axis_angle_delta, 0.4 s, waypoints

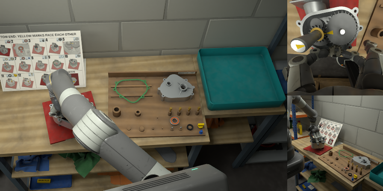R 615 343 131, 4 -4 -100, -8 -100 4, 37, tips 0 -31 158, 30 95 177, 0 29 160, -30 94 176. Base. Camera -160 240 1441, 52 -15 -84, -21 -98 4

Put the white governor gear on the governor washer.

position: 0.0 -0.1 -0.2; rotation: 0.75 0.60 -0.27 0.4; gripper: 2.2; thumb: 0.0 0.2 -0.1; middle: 0.0 -0.4 -0.1; ring: 0.0 0.0 0.0
